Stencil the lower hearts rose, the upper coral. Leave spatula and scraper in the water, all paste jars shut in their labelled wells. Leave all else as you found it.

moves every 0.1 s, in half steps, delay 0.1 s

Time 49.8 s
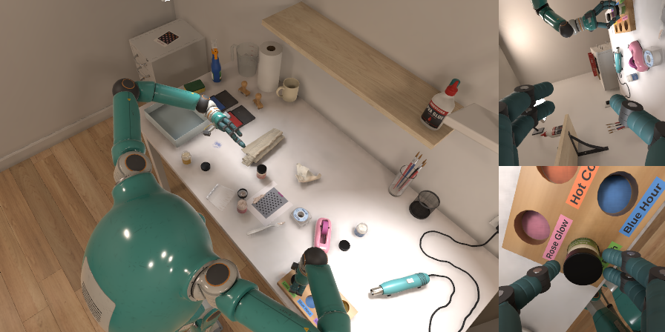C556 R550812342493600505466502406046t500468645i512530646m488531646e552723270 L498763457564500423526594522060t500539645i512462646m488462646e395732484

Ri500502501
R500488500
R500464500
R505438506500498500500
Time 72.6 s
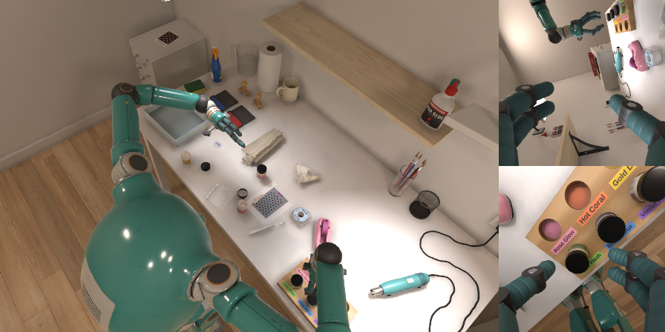C556 R557795341497600503496503400057t500462645i512536646m488536647e548721266 L498763457564500423526594522060t500539645i512462647m488462646e392737484

R460510615502428497500e565500620
R459508613501428496500e555506628
R458512614501430498500e544514630
R458510614501430498500e530512632
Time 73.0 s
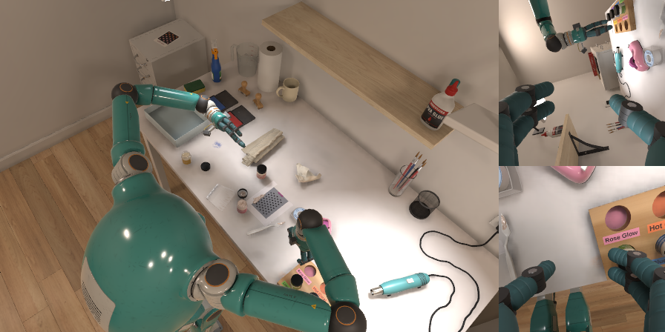C556 R548797366498600502549503413057t500462645i512536646m488536647e563722293 L498763457564500423526594522060t500539645i512462647m488462646e392737484

R458510614501428498500e518510633
R459510613501428498500e503514633
R459512613501428498500e492514628
R459508613501430498500e482516621
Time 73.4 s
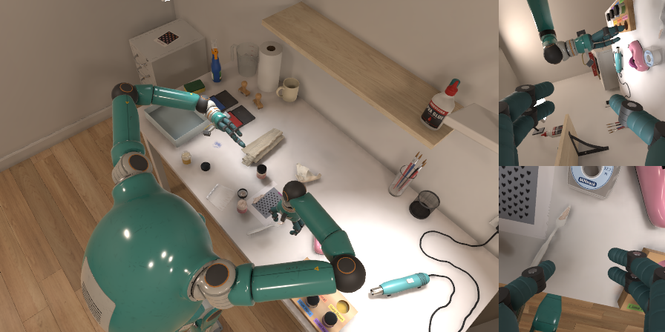C556 R539799391499600500587502451057t500462645i512536646m488536647e567724322 L498763457564500423526594522060t500539645i512462647m488462646e392738484

R460508611501432498500e473520617
R461512602501434498500e469520602
R469508581501448498500
R480502554501464498500
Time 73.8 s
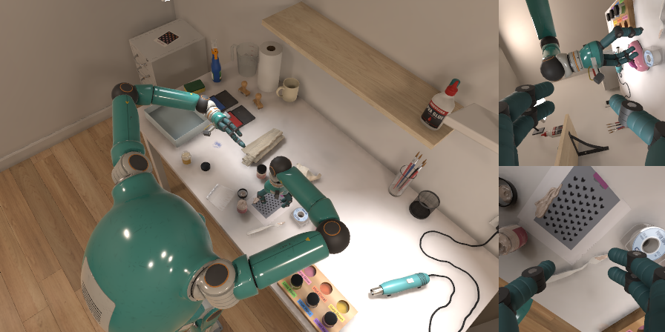C556 R530801414499600499600501501057t500462645i512536646m488536647e562728348 L498763457564500423526594522060t500539645i512462647m488462646e392738484

R489502526500482500500
hold
hold
hold
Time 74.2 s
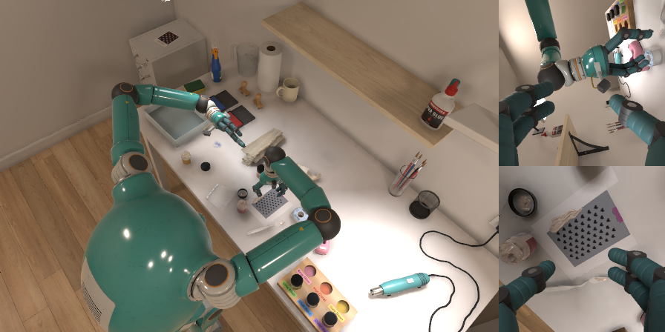C556 R526802422500600499598500517057t500462645i512536646m488536647e558730355 L498763457564500423526594522060t500539645i512462647m488462646e392737484

hold
B499502500
B498505500
R500500500 B498510500
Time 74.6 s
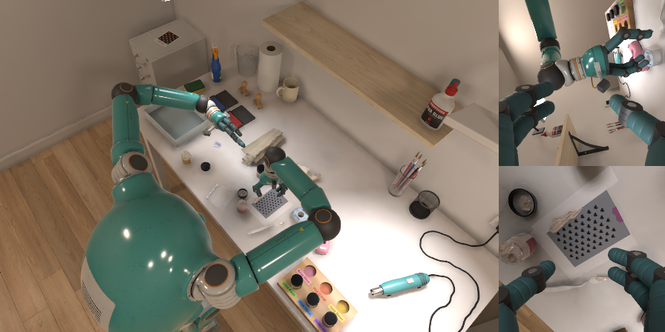C556 R526802422500600499599500517057t500462645i512536646m488536647e558730355 L497763457564500423526594522060t500539645i512462647m488462646e392737485

B497514500
B495517500
B494521499
B493524499
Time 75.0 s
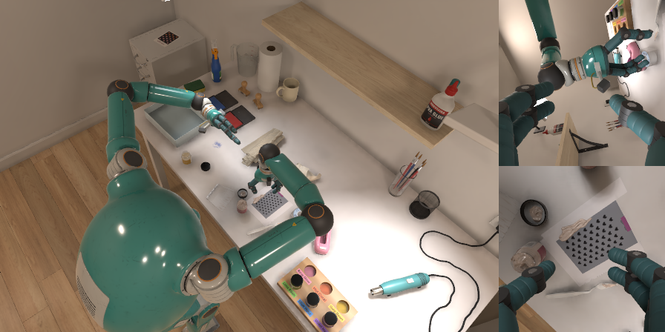C556 R522802425500600499599500517057t500462645i512536646m488536647e554730358 L493763460564500423526594522060t500539645i512462647m488462646e387737488

B492527500
B492530500
B491532499
B490534499
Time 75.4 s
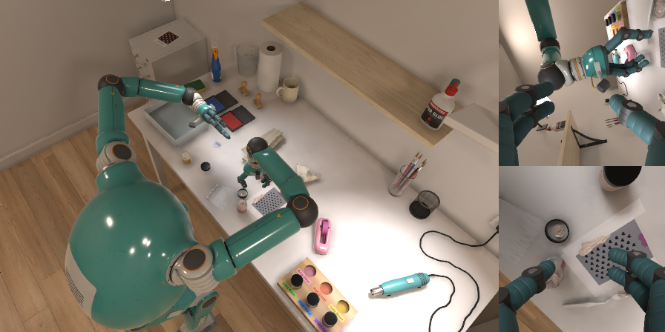C556 R510802433500600499599500517057t500462645i512536646m488536647e544730365 L481763468564500423526594522060t500539645i512462647m488462646e378737495

B490535500
B490536500
B490538499
B489539499
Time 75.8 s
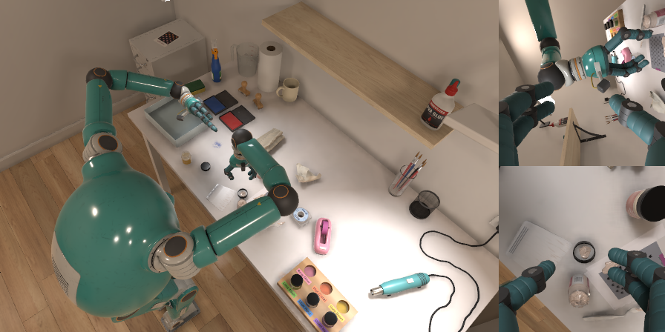C556 R497802442500600499599500517057t500462645i512536646m488536647e531730374 L468763477564500423527594522060t500539645i512462647m488462646e365737504

B489538499
B489537500
B490536500
B490536499
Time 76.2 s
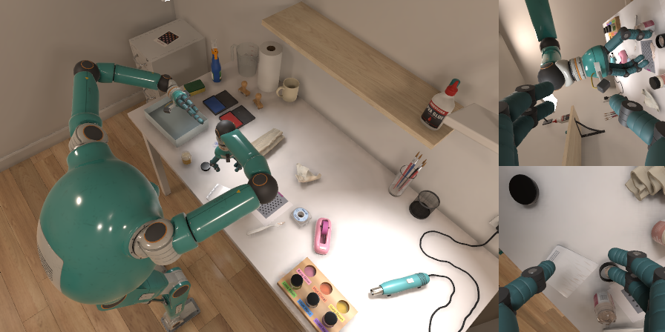C556 R483801451500600499599500517057t500462645i512536646m488536647e516730383 L454763487564500423527594522060t500539645i512462647m488462646e351737514

B491534499
B491532500
B492529500
B493527499
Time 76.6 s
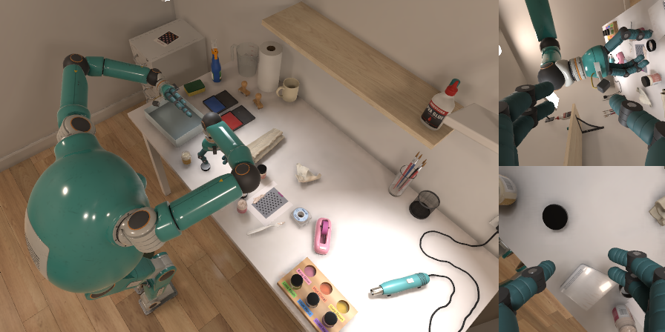C556 R470802460500600499599500516057t500462645i512536646m488536647e503730392 L442763495564500423527594522060t500539645i512462647m488462646e338737523

B493524499
B494520500
B495517500
B496513500
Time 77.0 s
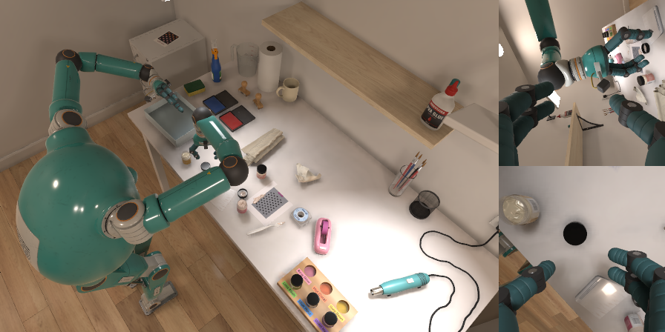C556 R462801466500600499599500516057t500462645i512536646m488536647e494730398 L433763501564500423527594522060t500539645i512462647m488462646e329737529

B497510500
B499506500
hold
hold
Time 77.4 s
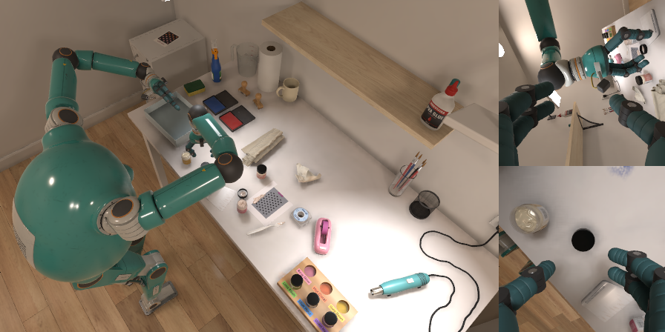C556 R459801468500600499599500516057t500462645i512536646m488536647e490730401 L430763503564500423527594522060t500539645i512462647m488462646e325737532

hold
hold
hold
hold
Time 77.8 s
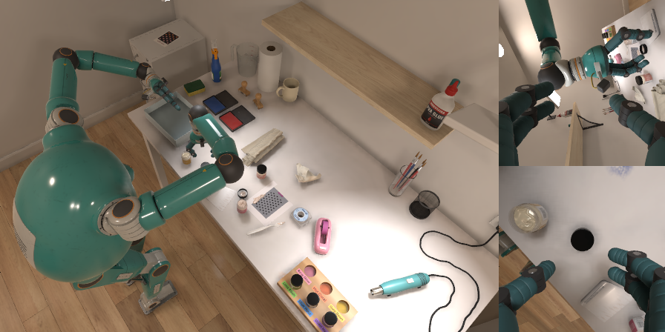C556 R459802468500600499599500516057t500462645i512536646m488536647e491730401 L430763503564500423527594522060t500539645i512462647m488462646e325737532

hold
R500532500
R499564502
R499580502
R499580502
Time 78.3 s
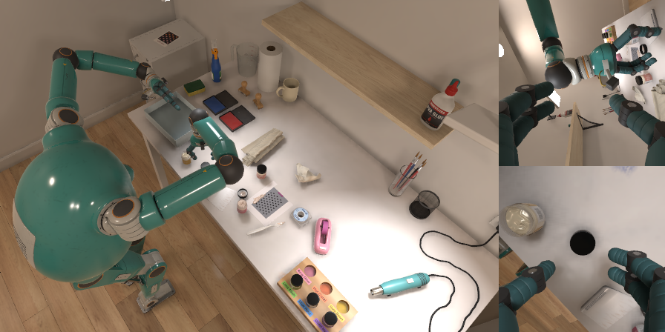C556 R459808468500600499599500516057t500462645i512536646m488536647e491734402 L430763503564500423527594522060t500539645i512462647m488462646e325737532

R500570500
R500554500
R500530500
hold
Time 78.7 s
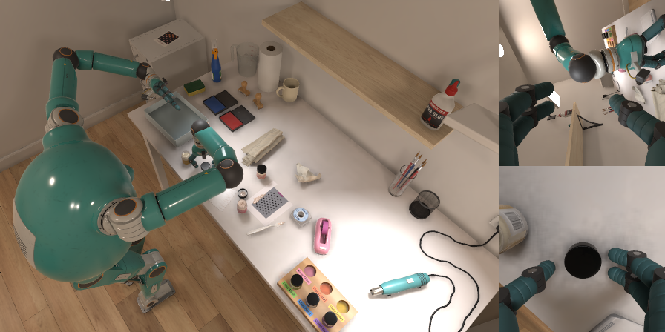C556 R459823468500600499599500516057t500462645i512536646m488536647e490742404 L430763503564500423527594522060t500539645i512462647m488462646e325737532

hold
hold
R500502500t500505500i500495500m500495500
R500500500
hold
